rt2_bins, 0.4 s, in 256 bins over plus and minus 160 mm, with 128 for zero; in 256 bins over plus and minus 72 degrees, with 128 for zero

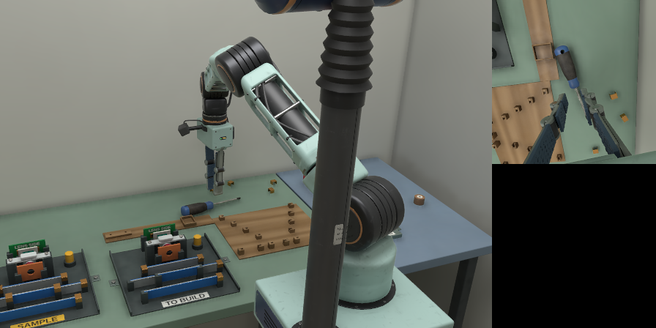R 639 49 74, -2 0 -100, 99 13 -2, 28. Base. Camera -694 529 803, 83 -36 -43, -38 -92 3

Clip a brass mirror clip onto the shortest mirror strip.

0 188 109 119 128 127 131 204 128 128 128
